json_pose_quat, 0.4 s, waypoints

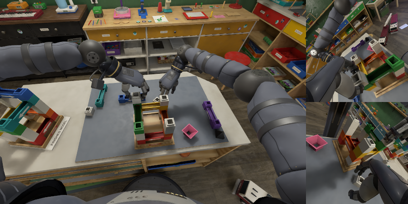R 564 -50 94, 0 0 -100, -76 64 1, 51, tips 15 14 125, 24 80 125, 6 80 126, -9 41 66, -22 39 59. L 449 95 210, 1 -1 -100, -19 98 -1, 30, tips 15 -23 124, 24 -68 125, 7 -69 125, -10 -42 56, -22 -42 51. Base. Head 4 53. Camera 124 5 610, 60 4 -80, 7 -100 0
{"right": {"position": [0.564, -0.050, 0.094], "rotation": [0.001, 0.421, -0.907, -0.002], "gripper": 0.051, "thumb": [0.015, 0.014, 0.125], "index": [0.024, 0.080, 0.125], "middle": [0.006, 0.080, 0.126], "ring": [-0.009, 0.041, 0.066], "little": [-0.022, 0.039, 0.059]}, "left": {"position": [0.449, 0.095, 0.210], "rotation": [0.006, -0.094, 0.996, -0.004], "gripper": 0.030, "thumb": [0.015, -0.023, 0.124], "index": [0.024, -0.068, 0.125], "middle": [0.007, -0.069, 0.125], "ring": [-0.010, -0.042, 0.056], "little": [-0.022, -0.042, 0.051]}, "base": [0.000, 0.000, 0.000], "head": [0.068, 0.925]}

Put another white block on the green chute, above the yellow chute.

{"right": {"index": [0.024, 0.080, 0.126], "middle": [0.006, 0.081, 0.126], "little": [-0.021, 0.039, 0.059]}, "left": {"position": [0.449, 0.095, 0.202], "rotation": [0.003, -0.093, 0.996, -0.006], "gripper": 0.016, "thumb": [0.017, -0.046, 0.118], "index": [0.023, -0.057, 0.122], "middle": [0.006, -0.057, 0.121], "ring": [-0.010, -0.041, 0.057], "little": [-0.021, -0.042, 0.051]}, "head": [0.065, 0.925]}
